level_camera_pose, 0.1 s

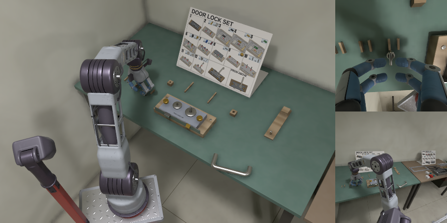R -231 1097 1042, 0 100 -1, 77 -1 -64, 16, tips 18 -16 131, 18 16 131, -18 16 131, -18 -16 131. Base. Camera 1143, -8 77 63, 100 10 0
R442774511500600499577499436016t500500500i500500500m500500500r500500500 B500500500

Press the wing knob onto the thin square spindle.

R442778511500600500577500436016
